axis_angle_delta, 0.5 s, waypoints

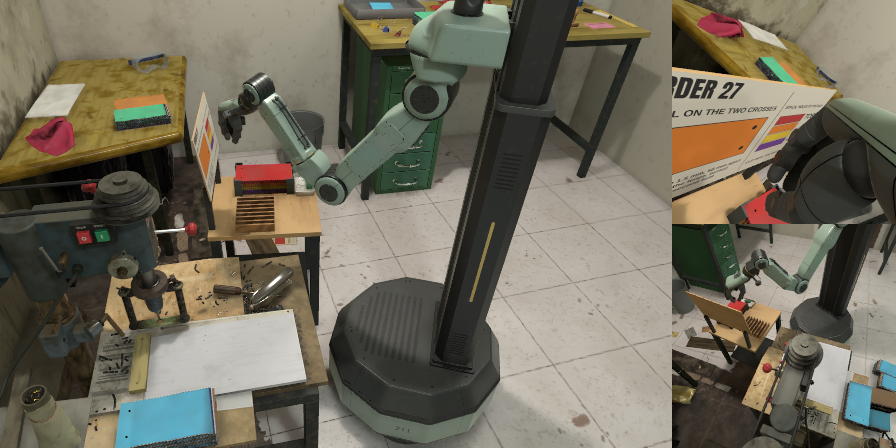R 678 -163 799, 10 -11 -99, 79 -59 15, 8, tips 20 43 148, 30 69 150, 8 70 149, -13 48 79. Base. Camera 60 1142 1561, 16 -77 -62, -97 -23 3

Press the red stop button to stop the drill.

position: 1.1 12.0 8.0; rotation: -0.52 -0.26 0.81 21.4; gripper: 0.7; thumb: 0.0 0.0 0.0; index: 0.0 0.1 0.0; middle: 0.0 0.0 0.1; ring: 0.0 0.0 0.1
base: 0.0 0.0 0.0
